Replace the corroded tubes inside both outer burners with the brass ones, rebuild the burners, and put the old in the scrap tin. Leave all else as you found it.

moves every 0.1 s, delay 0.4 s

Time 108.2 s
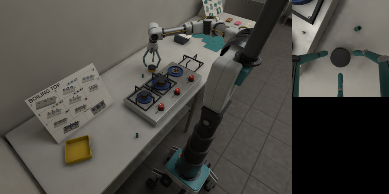C547 R513719544500600500424500565080t500453700i540523700m460523700e601628522

R499512498
R499518499
R499521499
R500521499
R500519498500500500500
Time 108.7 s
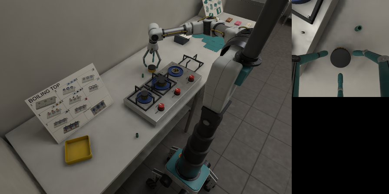C547 R513720544500600500424500565080t500453700i540523700m460523700e601628522

R501513498
hold
R500501499
Rt500503500i497499500m502499500
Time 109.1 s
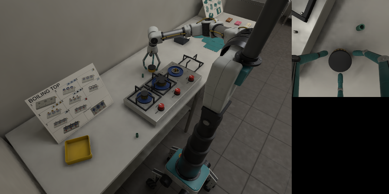C547 R513726544500600500424500565080t500453700i540523700m460523700e599631522

Rt500508500i493496500m507496500
Rt500512500i489494500m510494500
Rt500502500i497498500m503498500
Rt500509498i489493498m511493498
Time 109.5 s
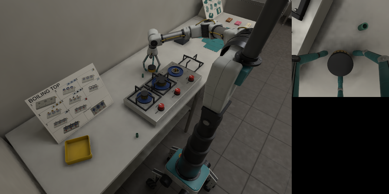C547 R513730544500600500424500565080t500453700i540523700m460523700e599632521

Rt500517496i480488495m520488495
Rt500523495i472484492m527484492
hold
hold
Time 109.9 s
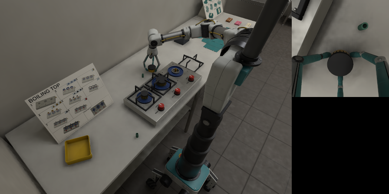C547 R513730544500600500424500565064t500461700i533519700m467519700e599632521

Rm526485492
hold
hold
R500497499
